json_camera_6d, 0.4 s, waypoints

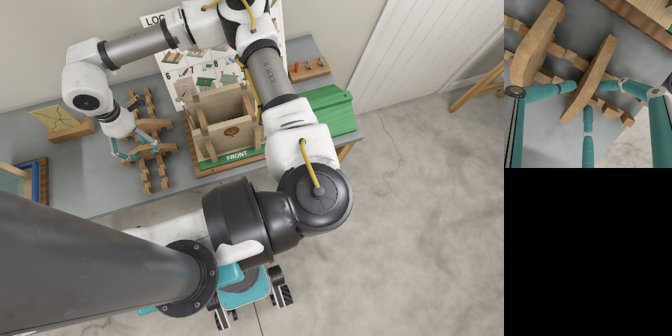R -332 -57 809, 3 37 93, 28 89 -36, 39, tips 0 -26 200, 22 13 199, -22 13 199. Base. Camera 792, -3 -36 -93
{"arm": {"position": [-0.332, -0.057, 0.809], "rotation": [0.958, -0.276, 0.074, 0.283, 0.889, -0.359], "gripper": 0.039, "thumb": [0.000, -0.026, 0.200], "index": [0.022, 0.013, 0.199], "middle": [-0.022, 0.013, 0.199]}, "base": [0.000, 0.000, 0.000]}

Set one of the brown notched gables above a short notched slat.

{"arm": {"position": [-0.332, -0.056, 0.810], "rotation": [0.958, -0.277, 0.074, 0.285, 0.889, -0.358], "gripper": 0.029, "thumb": [0.000, -0.017, 0.200], "index": [0.016, 0.009, 0.200], "middle": [-0.016, 0.009, 0.200]}, "base": [0.000, 0.000, 0.000]}
